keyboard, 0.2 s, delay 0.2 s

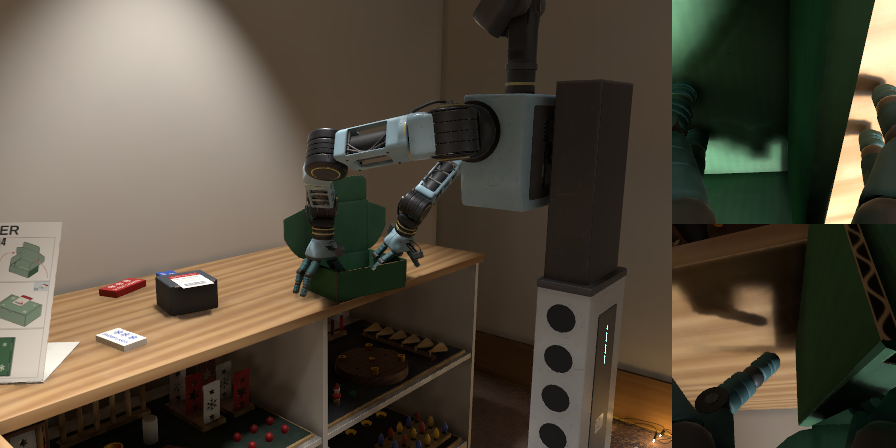R 152 436 1663, -28 88 39, -81 0 -58, 112, tips 19 -92 115, 19 84 121, -19 29 132, -19 -11 131. L -39 453 1522, -4 100 -3, -82 -5 -58, 112, tips 18 66 131, 19 -66 131, -19 -66 131, -19 66 131. Base. Camera 1230, 0 18 98, 100 0 0

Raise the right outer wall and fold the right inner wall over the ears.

R> f3 index 0 3 -2 middle 0 -1 -1 L> x11
